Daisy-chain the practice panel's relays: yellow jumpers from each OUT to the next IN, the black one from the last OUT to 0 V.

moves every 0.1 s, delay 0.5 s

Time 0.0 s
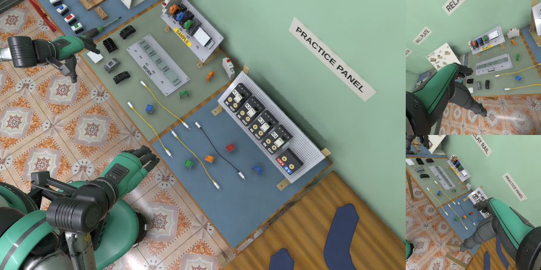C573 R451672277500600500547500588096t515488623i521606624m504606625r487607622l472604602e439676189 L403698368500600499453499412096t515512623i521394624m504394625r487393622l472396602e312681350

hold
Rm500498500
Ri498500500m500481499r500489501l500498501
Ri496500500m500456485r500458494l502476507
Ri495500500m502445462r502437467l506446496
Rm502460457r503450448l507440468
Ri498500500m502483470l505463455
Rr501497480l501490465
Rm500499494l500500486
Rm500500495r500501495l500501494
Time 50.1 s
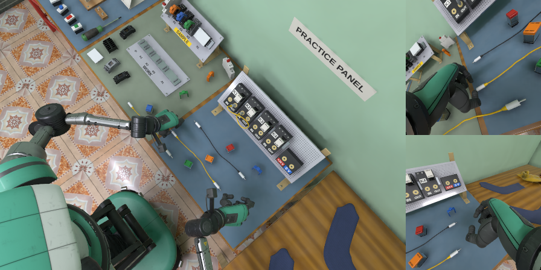C573 R522752272511582556598500481011t518528606i518566608m507544574r490540566l478539560e499719165 L464779341500600500422500437011t518472606i518435607m507456574r490460566l479461559e360744339

L500504500500500501500t500500501i500500501
hold
Li499499502
Lt500498501i500502501
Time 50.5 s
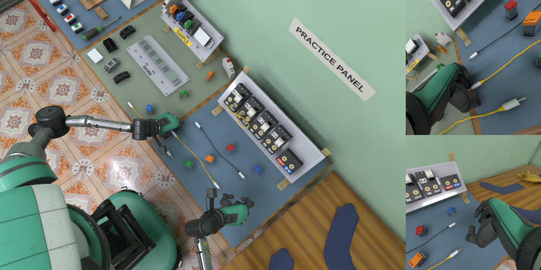C573 R522752272511582556598500481011t518528606i518566608m507544574r490540566l478539560e499719165 L463783341501600500422501437011t517472606i518435607m507456574r490460566l479461559e360745338

Lt500495500i500504501
hold
Li500505500
hold
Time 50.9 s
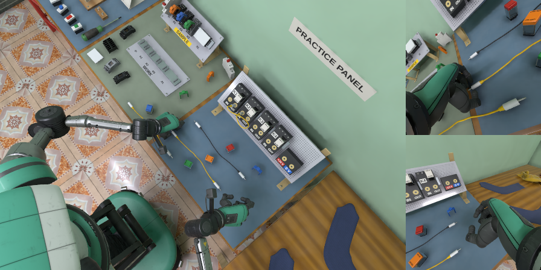C573 R522752272511582556598500481011t518528606i518566608m507544574r490540566l478539560e499719165 L464783341500600500422500437011t517472606i518435607m507456574r490460566l479461559e360745338

Lt500498500i500504500
Lt500503501i500504501
hold
Li500504500
Lt500502500i500505500
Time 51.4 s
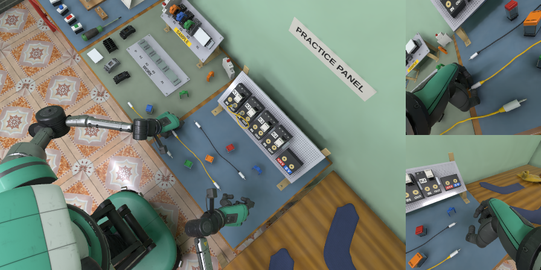C573 R522752272511582556598500481011t518528606i518566608m507544574r490540566l478539560e499719165 L464783342501600501422501437005t517467606i518438607m507456574r490460566l479461559e360745338

hold
hold
Li500505500
hold
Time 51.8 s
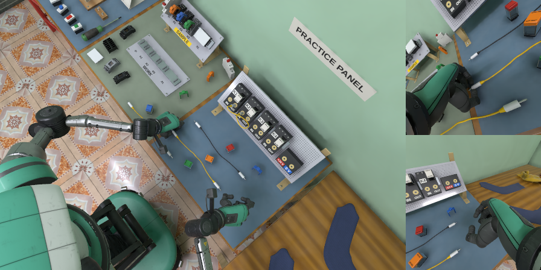C573 R522752272511582556598500481011t518528606i518566608m507544574r490540566l478539560e499719165 L464783342501600501422501437006t517469606i518440608m507456574r490460566l479461559e360745338

hold
Li500504500
Li500504500
Li500504500
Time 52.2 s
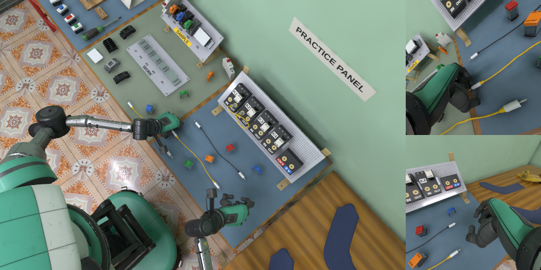C573 R522752272511582556598500481011t518528606i518566608m507544574r490540566l478539560e499719165 L464783342501600501422501437005t517470606i518443607m507456574r490460566l479461559e360745338

Li500504500
Li500504500
Lt500498499i500501499
Lt501496499i501503499m500500497r500500498l500500498
Lr500500497
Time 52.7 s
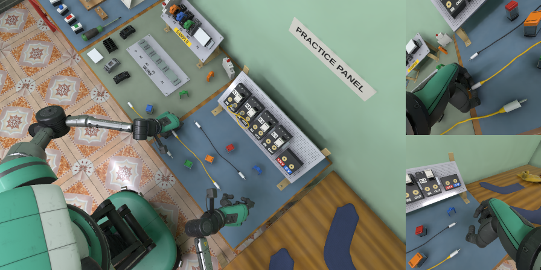C573 R522752272511582556598500481011t518528606i518566608m507544574r490540566l478539560e499719165 L464783342501600501422501437005t517470606i519445608m507456574r490460566l479461559e360745338

Lm500500497r500500497l501500497
Lt500498499i500504499m500500497r500500497
Lm500500497r500500497l501499497
Lm500500497r500500497
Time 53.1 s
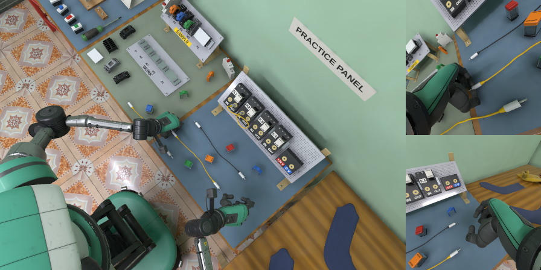C573 R522752272511582556598500481011t518528606i518566608m507544574r490540566l478539560e499719165 L464783342501600501422501437003t517468606i519445607m507456573r490460565l479461559e360745338

Li501505499m500500497l500500498
L498502499t500498499m500500497r500499498l500500498
L498499498m500500497r500499498
L499492498i501506498l500499498
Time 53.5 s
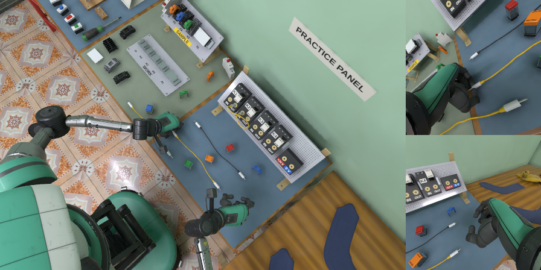C573 R522752272511582556598500481011t518528606i518566608m507544574r490540566l478539560e499719165 L464783342501600501422501437001t518466605i519445607m507456569r490460561l479461556e360745338

L501483497499500500500m500499498r499499498
L505471494499500499500
L508464490498500499500e513491505
L511457487497500498500r500498499l500499499e518490505
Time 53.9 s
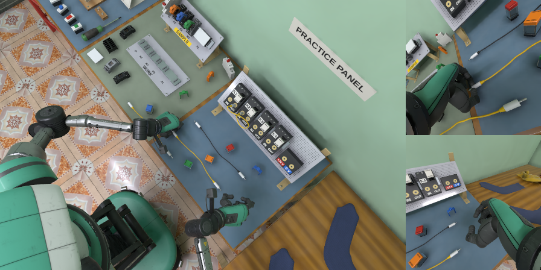C573 R522752272511582556598500481011t518528606i518566608m507544574r490540566l478539560e499719165 L464783341500600500422500437000t518466606i519446608m507456565r491460558l479460553e360745338

L513454484496500497500e522492504
L515454481494500496500e525493502
L516455479493500495500
L518456478492500493500
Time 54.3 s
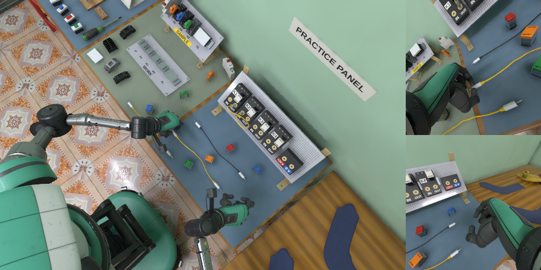C573 R522752272511582556598500481011t518528606i518566608m507544574r490540566l478539560e499719165 L465772339501600498422500437000t518466606i519446608m507455563r490459557l479460552e364743339

L519459476492500493500
L521462473491500492500
L523465471490500492500
L524468471490500492500
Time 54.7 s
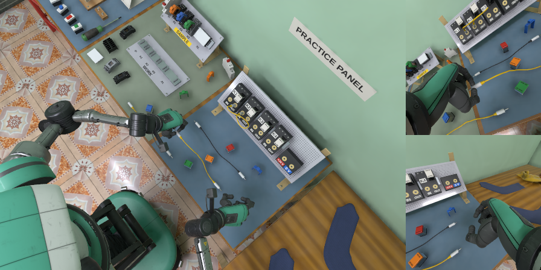C573 R522752272511582556598500481011t518528606i518566608m507544574r490540566l478539560e499719165 L472752330507599490422500437000t518466606i519446608m507455563r490457556l478459551e374740340

L523469471491500492500
L520467475492500493500
L516465479492500494500
L513464482493500494500e521485495
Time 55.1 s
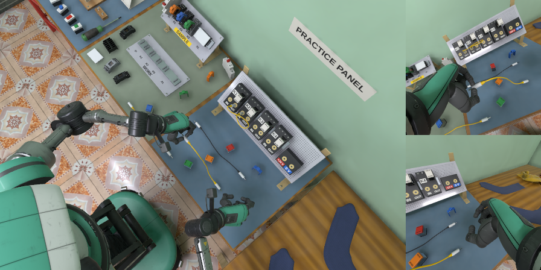C573 R522752272511582556598500481011t518528606i518566608m507544574r490540566l478539560e499719165 L482735318519595477422500437000t518466606i519446608m507455563r490457556l478459551e387738337

L512463485494500495500
L514464488495500495500
L517467491495500495500
L521475496496500497500e512477499
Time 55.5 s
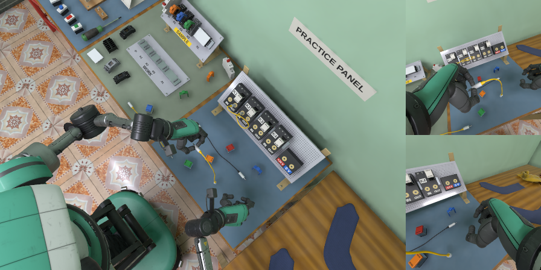C573 R522752272511582556598500481011t518528606i518566608m507544574r490540566l478539560e499719165 L491721307528589465422499437000t518466606i519446608m507455563r490457556l478459551e399734333

L525482501498500498500e507471504
L526490506e504474504
L523496507e505483500
L516498506e504490499
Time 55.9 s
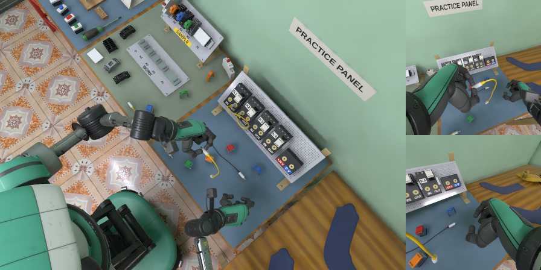C573 R522752272511582556598500481011t518528606i518566608m507544574r490540566l478539560e499719165 L498705301534584458422500437000t518466606i519446608m507455563r490457556l478459551e408726330

L509499504e501493501
Le499496502
hold
hold
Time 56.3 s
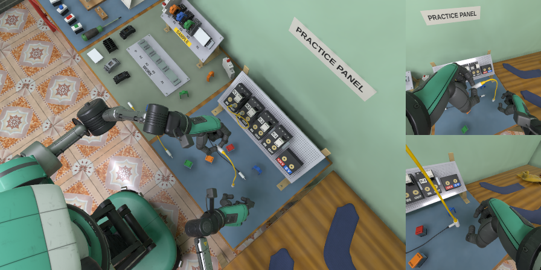C573 R522752272511582556598500481011t518528606i518566608m507544574r490540566l478539560e499719165 L508700302535583456422500437000t518466606i519446608m507455563r490457556l478459551e411716331

L500500500t500498499i501506496
hold
hold
hold
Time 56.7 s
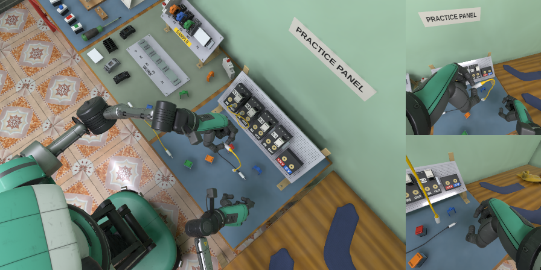C573 R522752272511582556598500481011t518528606i518566608m507544574r490540566l478539560e499719165 L511699303535582456422500437000t518466606i519446608m507455563r490457556l478459551e411714331

hold
hold
hold
hold
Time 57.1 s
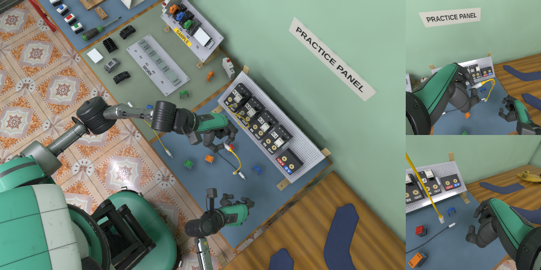C573 R522752272511582556598500481011t518528606i518566608m507544574r490540566l478539560e499719165 L511700303536582456422500437000t518466606i519446608m507455563r490457556l478459551e411714331

hold
hold
hold
hold
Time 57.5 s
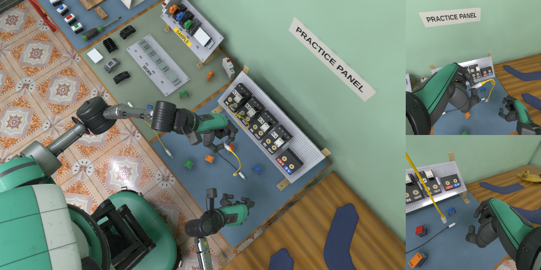C573 R522752272511582556598500481011t518528606i518566608m507544574r490540566l478539560e499719165 L511700303536582456422500437000t518466606i519446608m507455563r490457556l478459551e411714331

hold
hold
hold
R499499505501500500500
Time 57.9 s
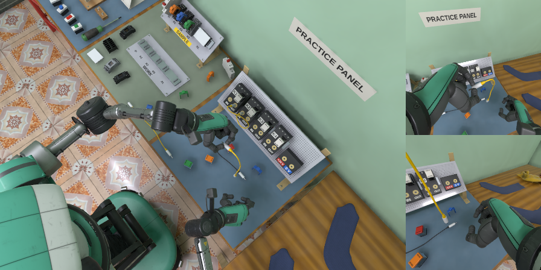C573 R522752272511582556598500481011t518528606i518566608m507544574r490540566l478539560e499719165 L511700303536582456422500437000t518466606i519446608m507455563r490457556l478459551e411714331

R497498511503500500500
R496496519505500500500
R495495524506500499500
R495496521505500499500
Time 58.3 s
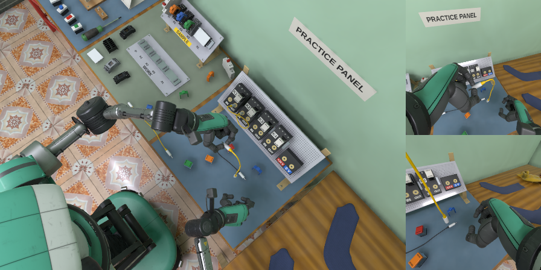C573 R522752272511582556598500481011t518528606i518566608m507544574r490540566l478539560e499719165 L511700303536582456422500437000t518466606i519446608m507455563r490457556l478459551e411714331

R496498513
R498498506502500500500
R499499502
hold
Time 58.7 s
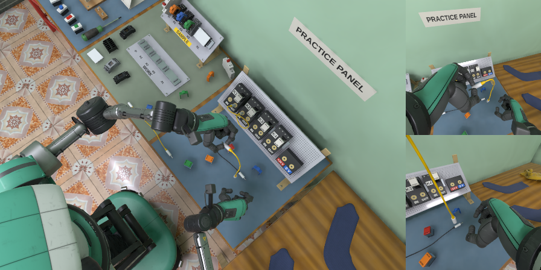C573 R520751280511578561598501481011t518528606i518566608m507544574r490540566l478539560e501722171 L511700303536582456422500437000t518466606i519446608m507455563r490457556l478459551e411714331

hold
R501499504499500500500
R502499508
R502498511499501499500
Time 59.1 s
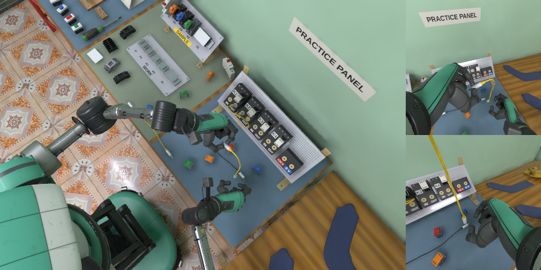C573 R519750283512576564598501481011t518528606i518566608m507544574r490540566l478539560e502723174 L511700303536582456422500437000t518466606i519446608m507455563r490457556l478459551e411714331

R502498511
R502499509
R501499507e501497507
hold
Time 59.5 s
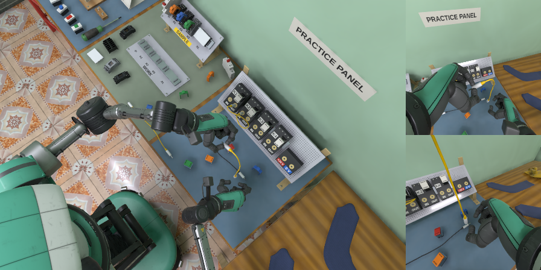C573 R520750285511577563598501481011t518528606i518566608m507544574r490540566l478539560e502723176 L511700303536582456422500437000t518466606i519446608m507455563r490457556l478459551e411714331

R500499501
hold
hold
hold
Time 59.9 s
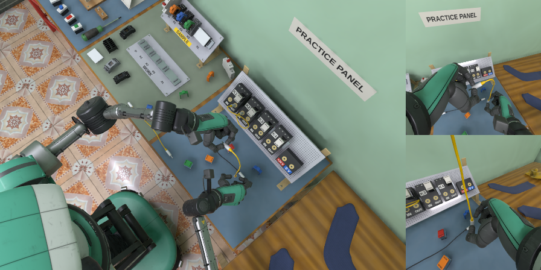C573 R521750289513577563598500480011t518528606i518566608m507544574r490540566l478539560e503724181 L511700303536582456422500437000t518466606i519446608m507455563r490457556l478459551e411714331

R500500500t500502500i500497500
Rt500505500i500495500
hold
Ri501495500
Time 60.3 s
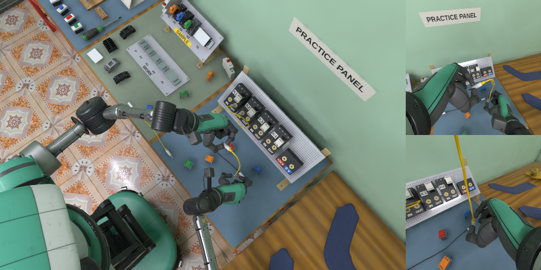C573 R521750290513577563598500480011t518528606i518566608m507544574r490540566l478539560e503723181 L511700303536582456422500437000t518466606i519446608m507455563r490457556l478459551e411713331

Ri501495500
Rt500501500i501495500
Rt500502500i500495500
Ri500497500
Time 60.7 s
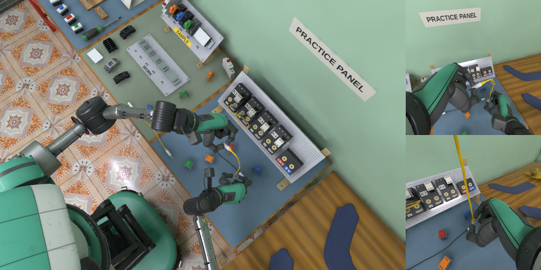C573 R521750290513577563598500480006t518532606i518562608m507544574r490540566l478539560e503723181 L511700303536582456422500437000t518466606i519446608m507455563r490457556l478459551e411713331

Rt500501499i500498498m500500499r500500499l500500499
Rt501503498i501497497m500500497r500500497l501500497
hold
Rt500504498i501496498m500500497r500500497l501501497
